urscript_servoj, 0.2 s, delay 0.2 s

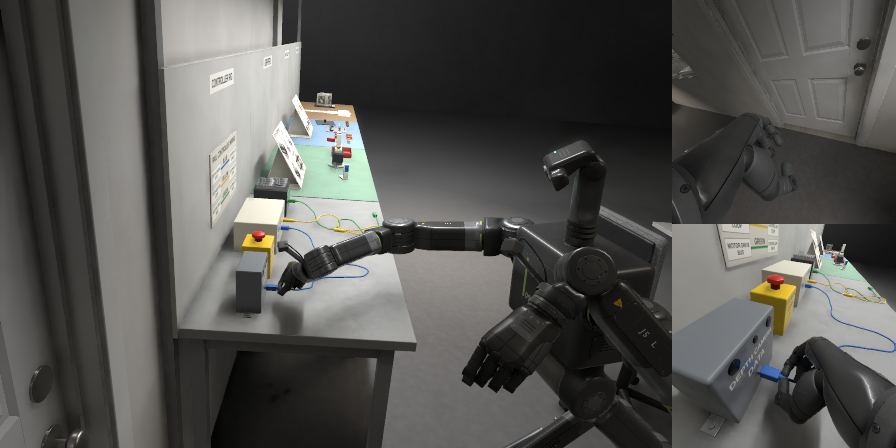R joints 87 26 -82 62 32 -100 142, 689 -323 899, 50 -14 -85, -18 -98 5, 0, tips 17 37 105, 19 53 108, 7 44 65, -9 40 58, -21 40 53. L joints 94 73 -47 117 73 -101 72, 453 361 1122, 20 -22 -95, -84 -54 -5, 14, tips 17 -26 106, 17 -68 108, 6 -43 74, -10 -40 66, -22 -39 59. Torso joints 224. Base. Camera 814 908 1590, -21 -91 -36, -98 19 7
servoj([1.5175, 0.4622, -1.4280, 1.0878, 0.5623, -1.7368, 2.4717]) # right
rq_move(255) # right
set_thumb([0.017, 0.037, 0.105]) # right
set_index([0.019, 0.053, 0.108]) # right
set_middle([0.007, 0.044, 0.065]) # right
set_ring([-0.009, 0.040, 0.058]) # right
set_little([-0.021, 0.040, 0.053]) # right
servoj([1.6432, 1.2674, -0.8136, 2.0342, 1.2667, -1.7585, 1.2597]) # left
rq_move(218) # left
set_thumb([0.017, -0.026, 0.106]) # left
set_index([0.017, -0.068, 0.108]) # left
set_middle([0.006, -0.043, 0.074]) # left
set_ring([-0.010, -0.040, 0.066]) # left
set_little([-0.022, -0.039, 0.059]) # left
set_torso([0.224])
set_base([0.000, 0.000, 0.0000])

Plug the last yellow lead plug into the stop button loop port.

servoj([1.5243, 0.4157, -1.4258, 0.9744, 0.5528, -1.6803, 2.4346]) # right
set_thumb([0.019, 0.047, 0.100]) # right
set_index([0.021, 0.042, 0.101]) # right
set_middle([0.007, 0.045, 0.063]) # right
set_ring([-0.010, 0.041, 0.056]) # right
set_little([-0.021, 0.041, 0.052]) # right
servoj([1.6426, 1.2629, -0.8159, 2.0302, 1.2632, -1.7585, 1.2589]) # left
set_base([0.000, 0.000, -0.0001])
